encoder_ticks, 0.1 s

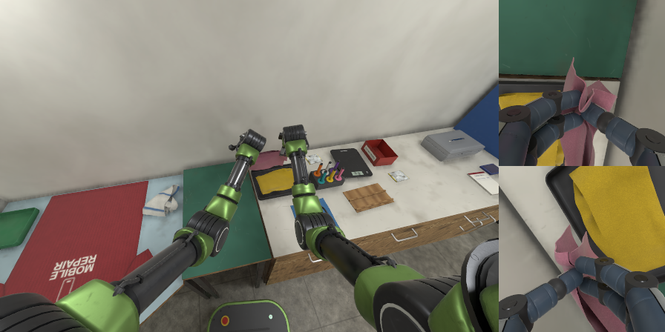R joints -1 33 79 -11 -62 -160, 764 -222 1015, 21 4 -98, -94 28 -19, 0, tips 0 -8 142, 12 2 145, -12 4 145. L joints -27 40 67 -31 -64 -142, 740 -37 1014, 21 3 -98, 97 15 21, 0, tips 0 8 142, 12 -8 144, -12 -5 145. Torso joints 679. Base. Camera 113 -6 1681, 65 -4 -76, -7 -100 0
2034,2423,2951,1920,1343,230,0,0,-8,142,12,2,145,-12,4,145,1742,2500,2812,1698,1319,434,0,0,8,142,12,-8,144,-12,-5,145,679,0,0,2048

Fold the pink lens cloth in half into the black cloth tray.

2095,2436,2921,1947,1384,203,0,0,3,137,12,-6,140,-12,-7,140,1693,2569,2677,1638,1368,519,0,0,-4,137,12,1,141,-12,7,140,679,0,0,2048
